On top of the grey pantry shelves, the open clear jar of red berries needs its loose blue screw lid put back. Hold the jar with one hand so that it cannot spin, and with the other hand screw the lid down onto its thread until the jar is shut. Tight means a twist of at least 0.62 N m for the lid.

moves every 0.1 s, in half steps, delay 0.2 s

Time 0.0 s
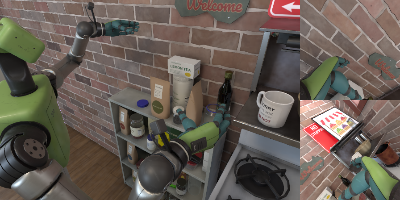C532 R532583359516502599598487484096t515488623i521606624m504606625r487607622l472604602e467665319 L480555495596517476475502403096t515512623i521394624m504394625r487393622l472396602e385602532

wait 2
Li501500500r500511501l500502501
Li502500500m501500500r500542494l502524507
Lm502500500r502563467l506554496
Lr503548448l507560467
Li501500500l504536455
Ll501509467
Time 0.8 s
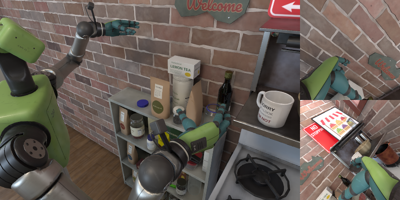C532 R532583359516502599598487484096t515488623i521606624m504606625r487607622l472604602e467665319 L480555495596517476475502403096t515512623i523395624m505394625r488440612l475426609e385602532

Ll500499488
Li500502501r500500495l501499494
R500506506 L500506500503500503500t500495501i500505501m500505500
R501516515497500501500 L503518499508498509500
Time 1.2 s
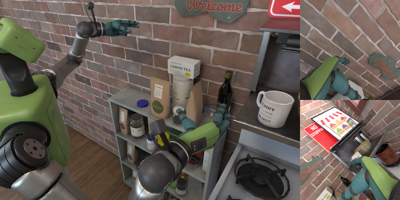C532 R532583359516502599598487484096t515488623i521606624m504606625r487607622l472604602e467665319 L480555495596517476475502403096t515512623i524395624m506394625r490460570l478462563e385602532

R504526527495502503500 L505530497511496516500i500501500m501500500
R505534535495502503500 L508538496516496522500i500499500m500501500
R505540542494502504500 L508546496519496525500
R506544546492502504500 L509552497521494526500i500501500m500502500
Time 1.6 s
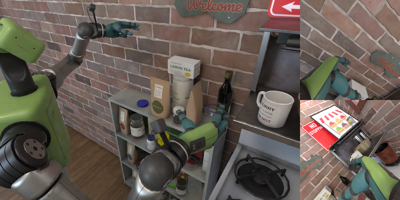C532 R533587363517504598598488484096t515488623i521606624m504606625r487607622l472604602e464667321 L480560495594527479477507403094t515507624i524399625m506397625r490460566l479461559e387602532

R508546547492504504500 L509554497520494528500
R508546547492504504500 L509556497520494528500
R508546547492502504500 L508558501522496528500
R508546547492502504500 L508562501522496528500
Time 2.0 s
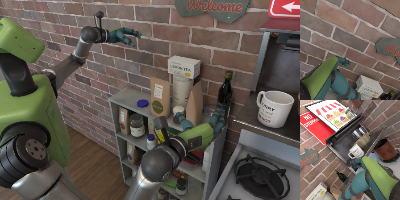C532 R534596372518509598598490483096t515488623i521606624m504606625r487607622l472604602e461670324 L482571495588546487478516404093t515507624i524399625m506399625r490460566l479461559e390602531

R508546547492502504500 L508566503522496528500e511502497
R510548547492502504500e485510501 L508570503522498528500
R512546546492504504500e488506492 L508574507522500528500
R515546543492504506500e490506505 L508578509520502530500
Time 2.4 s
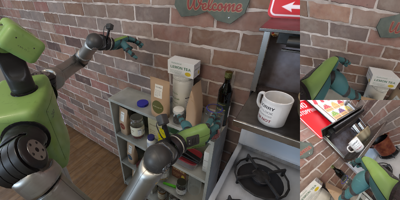C532 R536606382520516597598491482096t515488623i521606624m504606625r487607622l472604602e457674329 L483585495576565499476527407093t515507624i524399625m506399625r490460566l479461559e394603531

R516548546492502506500e492506516 L506586515520506530500
R519546544492502504500e498500499 L503590518518508529500
R522546541492504504500e504498493 L501594523515510530500
R527546539492504506500e506498506 L499596527511512529500
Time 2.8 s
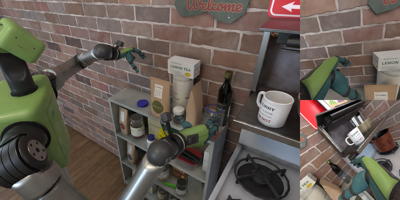C532 R539617393521522595598494480096t515488623i521606624m504606625r487607622l472604602e454675330 L484603498560579509467535412093t515507624i524399625m506399625r490460566l479461559e393606531

R530544537492502506500 L498596531508514528500
R534542537492502506500e513494517 L497594533505516529500
R539540534490504505500e525486500 L496592532501518530500
R544538533490504505500e530482499 L496592532498518531500
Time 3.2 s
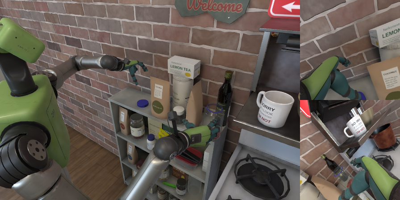C532 R546629402522530593598496478096t515488623i521606624m504606625r487607622l472604602e457674331 L483627505540591512450533420093t515507624i524399625m506399625r490460566l479461559e384609531

R547536530490502505500 L496588530496518530500
R549534529490502505500 L497584527495520528500
R546530528490504505500e529480520 L499580521493518527500
R539526528491504503500e534476507 L499570515494514525500
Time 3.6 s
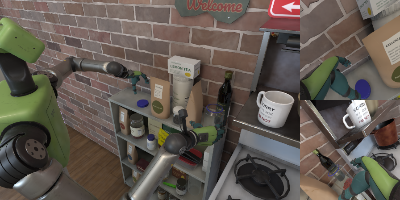C532 R556637409522537590597498477096t515488623i521606624m504606625r487607622l472604602e463670334 L481647511519598506433518428093t515507624i524399625m506399625r490460566l479461559e379610531

R530520525492502504500e528478503 L501552509496512520500
R520514521492502504500e520484511 L501542504496510513500
R509508516 L501526503497506508500
hold
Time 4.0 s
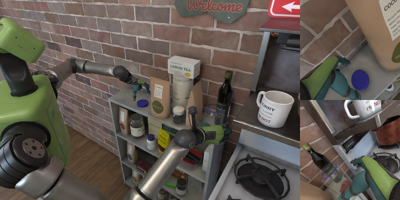C532 R563643415523544587597500475096t515488623i521606624m504606625r487607622l472604602e469665336 L481662514502600501423502436093t515507624i524399625m506399625r490460566l479461559e381612531

R500502500 L500500500
hold
Lt500499500i500501500
R503504509e506496500 L501506498t500497501m500501500
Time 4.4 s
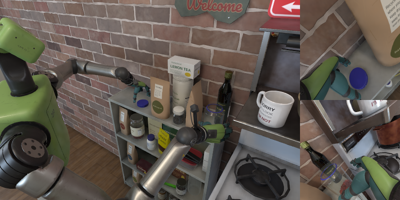C532 R564644416523545586597500474096t515488623i521606624m504606625r487607622l472604602e469665336 L481664514500600500422500437093t515507624i524399625m506399625r490460566l479461559e381612531

R506512525e513488500 L502516494t500491502i500504501m500504500r500500499l500500499
R512520540e516486509 L504524493499500502500t500498500i500502500m500503500r500499500l500499500
R514524547e519482513 L504530495t500497500i500502500
R515526551e520482517 L501530498t500491501i500505501m500504501r500499498l500500498
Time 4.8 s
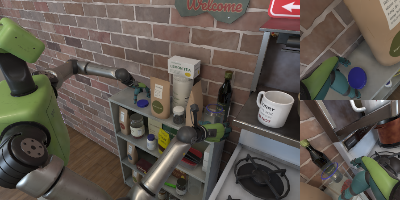C532 R565646420523545586597500474096t515488623i521606624m504606625r487607622l472604602e470664336 L481666513500600500422500437085t515502625i524402626m506401625r490460566l479461559e381613531

R515526551e522478518 L500524500t500502500i500499500m500501500r500501500l500501500
R512524546e521478513 L500514500t500499499i500504500m500505500r500501501
R510518533e519478506 L500506500t500495498i500508499m500509499
R506510521t500506501i500494501m500494500r500494500l500496502e514484503 L500502500t500492499i500509499m500510500
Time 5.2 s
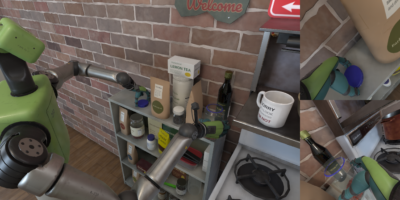C532 R569652432523545586597500474096t515488623i521606624m504606625r487607622l472604602e476659340 L481672513500600500422500437080t515500625i524405626m506405626r490460566l479461559e383615530

R503506509499500502500t500511501i500489501m500488500r500488500l500491504 Lt500497500i500502500m500505500
Rt500511501i500488501m500488500r500488500 Lt500493501i500501501r500500499
Rt500501500i500490500m500489500r500489500l500496502 Lt501480499i499508500m500507499r500500498l500499498
Rt500518502i500494501m500498500r500498500l500498501 Lt502469497i499514500m500513498r500500497l501500497
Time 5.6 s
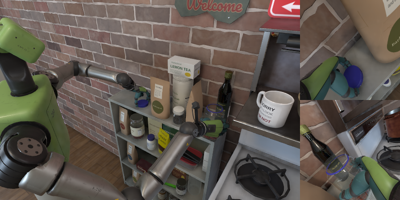C532 R570653435523545586597500474087t515494624i521596625m504597625r488595622l472596606e478656341 L481672513500600500422500437069t515495625i524411626m506412625r490460566l479461559e383615530

Rt501536501i499488502m500496500r500498500 Lt502464494i499518499m500517497r500500497l501499497
Rt502549498i499483502m500493500r501500500 Lt502468495i499517499m500516497r500500497l501499497
Rt502544497i499479501m500490500r500494500 Lt502470495r500500497
R500500500t501543496i499475501m500486500l500499501 Lt502474496i499515499m500514498r500500497l500500498
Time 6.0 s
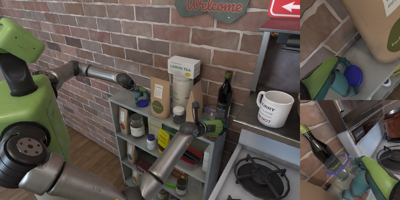C532 R570653435523545586597500474085t516498625i521597625m504598625r487595621l472594607e478656341 L481672513500600500422500437065t515492625i524411626m506412625r490460562l479460556e383615530

Lt502476497i499513499m500513498r500500497l500500498
Rr501493501 Lt501479498i499511500m500511499l500500498
Lt501482499i499509500m500509499r500499498l500499498
L500498500t501486499i499507500m500507499
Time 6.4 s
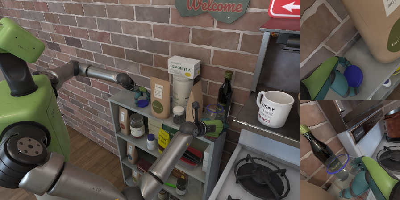C532 R570653435523545586597500474084t516498625i521597625m503598625r487595621l472594608e478656341 L481672513500600500422500437065t515493624i524412625m506413625r491460559l479460553e383615530

L498482499502498494500t501488499i499506500m500506499r499499499
L494460498501496490500t501489500i499507500r499499499l500499499
L489438494503496486500m500506500
L486422491504496482500t501488500i499506500r500499499
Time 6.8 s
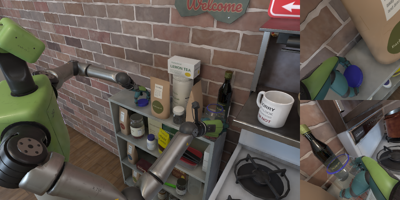C532 R570653435523545586597500474084t516498625i521597625m503598625r487595622l472593608e478656341 L481668513504600501423503436067t515494624i524412625m506412625r490459557l479459551e381614531

L482412485504494480500t501485500i499507501m500506500r500499499
L478408478504494480500t501484499i499508500m500507499r500498499
L478406470504494480500t501483499i499509500m500508499
Rt500543496i500476501m501487500 L480406466503494480500t501480499i499511500m500510499
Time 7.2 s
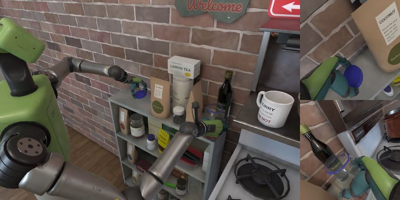C532 R570653435523545586597500474084t516498625i521597625m503598625r487595622l472593608e478656341 L478649510518598504427516433066t515493624i524411626m506412625r490458556l478458551e374608531

L485412461502492482500t501481499i499510500
L490414454502492482500m500509499e523488501
L499418447502494482500t501482499i499509500
L505422441501494484500
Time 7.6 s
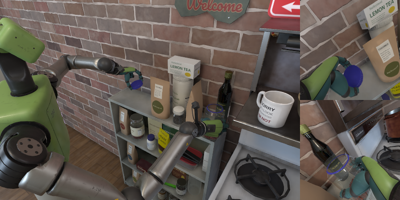C532 R570653435523545586597500474084t515498625i521597625m504598625r488595622l472593608e478656341 L475629501532594508435528430066t515493624i523412626m506413625r490457556l478458551e375605532

L517428436501492485500
L527434431500492487500
L539444429497492489500
L547450427497494491500e628480464
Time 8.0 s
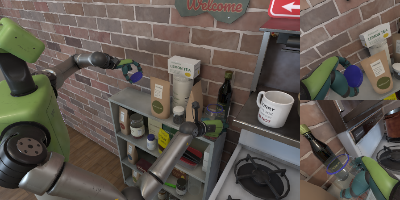C532 R570653435523545586597500474084t515498625i521597625m504598625r488595622l472593608e478656341 L478613487543590511443536427066t515494624i523412626m506413625r490457556l478458551e396606530

R501500498501500498500 L555460430498494493500e613450459
R499498497501500496500 L561466430498494493500e597426456
R495498496504500495500 L568472430497494495500e586420451
R493498496504500493500 L571478433497494497500e580430444
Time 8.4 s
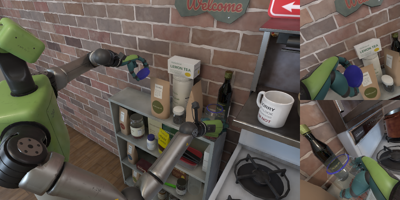C532 R570653435523545586597499474084t515498625i521597625m504598625r488595622l472593608e477657341 L490603472548587512449539423066t515494624i523412626m506413625r490457556l478458551e421597521

R491496495506500489500 L575484434496494499500e573440438
R489496494508500488500 L576490435496494501500e564436435
R488496492508500488500 L578494437496494501500e554430432
R488496492508500488500 L580498438496494501500e547430427
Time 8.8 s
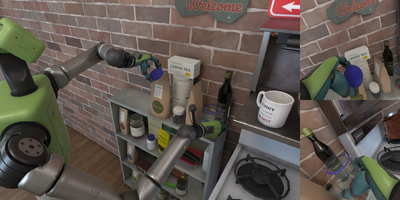C532 R568653434526540588596494474084t515498625i521596625m504598625r488595622l472593608e474660339 L506599457548587512453537420066t515494624i523412626m506413625r490457556l478458551e437582508

R488496492508500488500 L581504440495492503500e544432420
R488496492508500488500 L582508445494492504500e543450415
R489496494508500490500 L583514447496492507500e549484415
R491498497507500492500 L585520448496492507500e552508414
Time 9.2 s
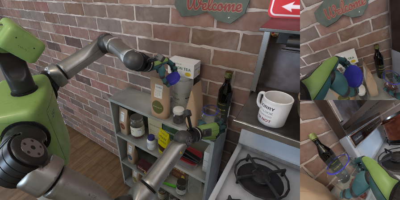C532 R565652432530532590595487473084t514498624i521596625m504598625r488595622l472593608e470665338 L524600444545588513458534416066t515494624i523412626m506413625r490457556l478458551e447568490

R495498496504500493500 L586528451495492509500
R497496497502500494500t503543497r500494500 L585536454496490511500t501480499i499510500
R499496497 L581550459496488513500t502467495i499517499m500516497r500500501l500500501
L576560466496486513500t503459491i499521498m500520496
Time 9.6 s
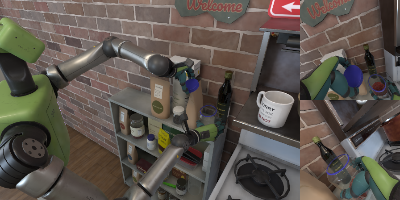C532 R564651432531527591595483473084t514498624i521596625m504598625r487595622l472593608e467667338 L540605435539591513461529412066t515493624i523412626m506413625r490457556l478458551e456570475

L562564478497486514500t503459491
L546566490497488514500t503458491i498523498m500521496r500500499
L528556499497492509500l500500499
L516546503497494508500
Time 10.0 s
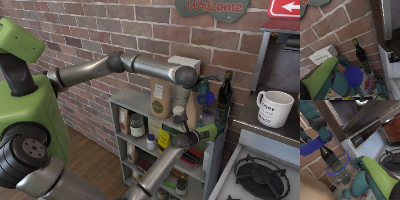C532 R564651431531527591595482473084t514498624i521596625m504598625r487595621l472593608e467667338 L556619428526596514469522407065t515492625i524412626m506413625r490457557l478458552e465582447

Rt504543497i499476501r501493501 L509528503499496504500
L504512501
hold
hold
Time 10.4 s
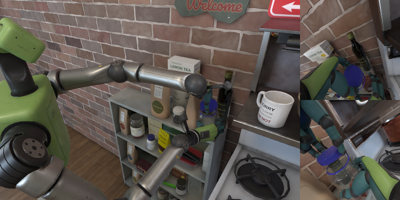C532 R564651431531527591595482473084t515497625i521596625m504598625r487595622l472593608e467667338 L558625429522597514472520406065t515492625i524412626m506413625r490457556l478458551e466586442

hold
L494500498
L491500497
L492500497
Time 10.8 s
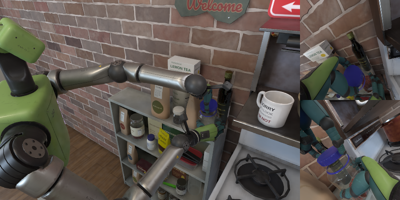C532 R564651431531527591595482473084t515497625i521596625m504597625r487595622l472593608e467667338 L558625429522597514471520406065t515492625i524412626m506413625r490457556l478458551e466586443

L498504499
L500508500
L502510501
L502510501
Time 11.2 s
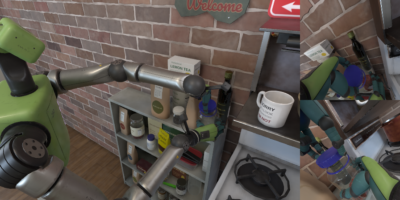C532 R564651431531527591595482473084t515497625i521596625m504597625r487595622l472593608e467667338 L557626428522597514471520406065t515492625i524412626m506413625r490457556l478458551e466586444

L502510501
L502510501
L502510501
L502510501
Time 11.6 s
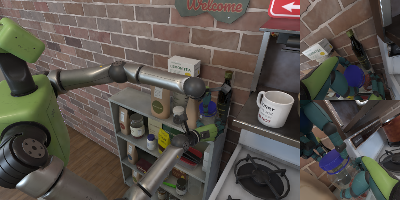C532 R564651431531527591595482473084t515497625i521596625m504597625r487595622l472593608e467667338 L557628429522597514471520406065t515492625i524412626m506413625r490457556l478458551e466588443

L501510503
L502508501
Rr500495500
hold
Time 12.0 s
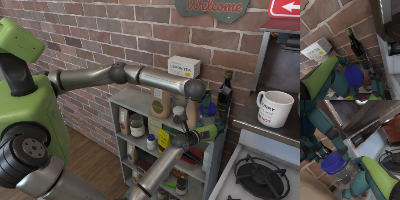C532 R564652431531528591595482473084t515497625i521596625m504597625r487595622l472593608e467667338 L558630429522597514472520406065t515492625i524412626m506413625r490457556l478458551e466589443

hold
hold
L500504500507528504500
L499506502514558509500e496504589
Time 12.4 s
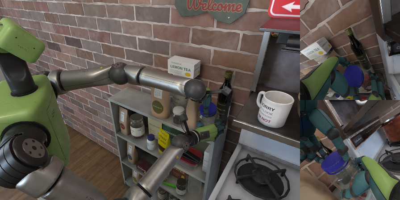C532 R564652431531527591595482473084t514497624i520596625m503598625r487595622l472593608e467667338 L558630429522597514472520406065t515492625i524412626m506413625r490457556l478458551e466589443

L500504506517582512500e489508614
L501504504520596515500
Rr501493500 L501504503522604516500
L501504503523604514500e470496596
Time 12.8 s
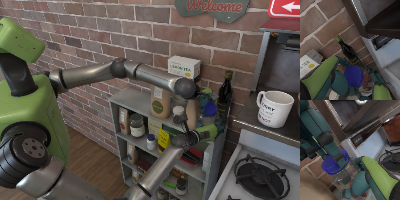C532 R564652431531527591595482473084t514498624i520596625m503598625r487595622l472593608e467667338 L558630429522597514432525432065t516492625i524412626m506413625r490457556l478458551e465589458

L499504502523600514500e470498577
L499504502521596513500e477504558
L501504503519588513500
L503504503517580512500
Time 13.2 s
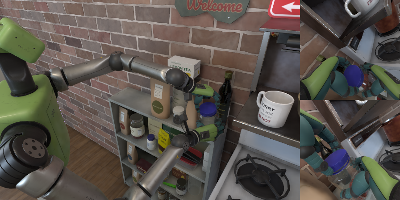C532 R564652432531527591595482473084t514497624i520596625m503597625r487594621l472593608e467667338 L558630429521597515403520511065t516492625i524412625m506413625r490457556l478458551e458588481

L503504503516576509500
L503504503516574509500
L503506503517574512500
L502506501517574512500
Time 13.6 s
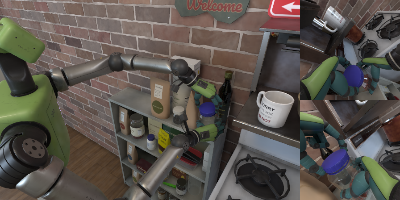C532 R564651432531527591595482473084t514497624i520596625m503597625r487594621l472593608e467667338 L559630430522596514424508565065t516492625i524412626m506413625r490457556l478458551e458592482

L502506501518570510500
L501506503514558509500t501472496i498515499m500514498
L500506500506534506500t500493500i500504500m500503500
Lt500501500i500499500m500499500
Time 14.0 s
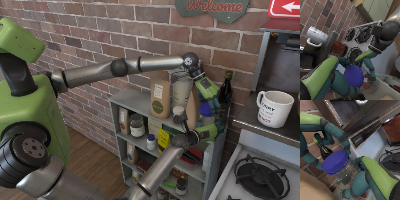C532 R564652432531527591595483473084t514497625i520596625m503597625r487594621l472593608e467667338 L559630429522597514465495593065t516493625i524412625m506413625r490457556l478458551e463593468

L499504504502498501500t500501500i500499500m500499500
L499504502499488497500t499501500i500498500m500498500
L499504502493464496500t500501500i500498500m500498500e483504558
L497502501488442492500t500507499i500493500m500493500r500501502l500501501e475498574
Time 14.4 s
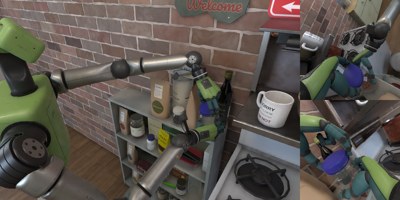C532 R564651432531527591595482473084t514497624i520596625m503597625r487595621l472593608e467667338 L559630429522597514467494594070t516495624i524410625m506411625r490457556l478458551e464593465

L496498499482434490500t499506500i500493500r500503503l501503503e472492571
L497498497480432489500t499504500i500496500m500496500r500502506l500501504
L497500497482428490500t499500500i500501500m500501500r500501504l501501503e485494531
L497500497482426490500i500503500l500499504e494508513
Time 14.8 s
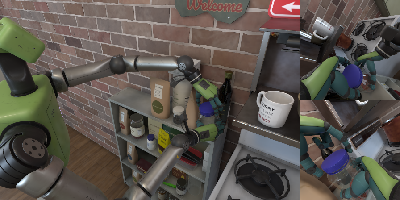C532 R564651431531527591595482473084t515497625i520596625m504597625r487594621l472593608e467667338 L559631430522597514426507567083t515502624i524403625m506405625r490460559l478461554e458592481

L499500497482424490500t500499500i500503500r500500502l501501504e501506498
L501500498481418487500l501501504e509498480
L501498498479408487500r500500502e518494460
L501498498477400486500r500500502l500500501e525498437
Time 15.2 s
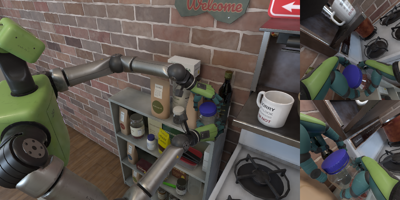C532 R564651431531527591595482473084t515497625i520596625m504597625r487594621l472593608e467667338 L559631429521597514404518522079t515501624i524406625m506406625r490460563l479461558e458593482

L501500498477398486500r500500502e530502417
L501502498477394486500r500500502e530504398
L500500500477394486500e527506380
L498500499478406489500e520506378
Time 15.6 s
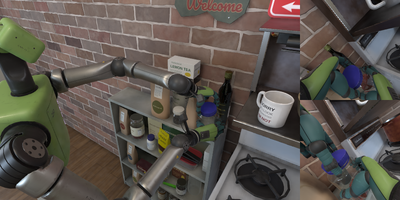C532 R564651431531527591595482473084t515497625i520596625m504597625r487594621l472593608e467667338 L559631429522597513418526448079t515500624i524406625m506406625r490460565l479461560e462593470

L498502499484424491500
L498502499491450495500t500494500i500505500m500506500
L496502499496480499500t500488500i500511500m500511500
L497500501t500488500i500512500m500512500
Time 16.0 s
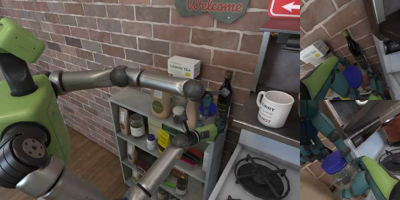C532 R564651431531527591595482473084t515497625i520596625m504597625r487594621l472593608e467667338 L559631429522597514471520406076t515499624i524408625m506408625r490460566l479461560e466594442

Lt500499500i500499500m501500500
Lt500483500i499505500m500505499r500500498l500500499
Rt503542497r501493501 L501500498502502501500t501467497i499513500m500513498r500500497l501500497
L500500500503516503500t502458492i498520499m500520496
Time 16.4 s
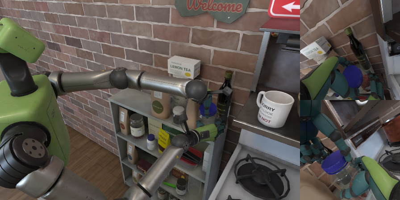C532 R564651431531527591595482473084t515497625i521596625m504597625r487594621l472593608e467667338 L559631429522597514473520406069t515496624i524412625m506412626r490460566l479461560e466594442

L500500500509540505500m500520496r500500497l501499497
L499500502514562509500t502459491i498522498m500522496r500500497
L499500502519582513500r500500497l500500498e487492609
Rt501542497r501494500 L499500502521594513500r500500497l500500498e478488611
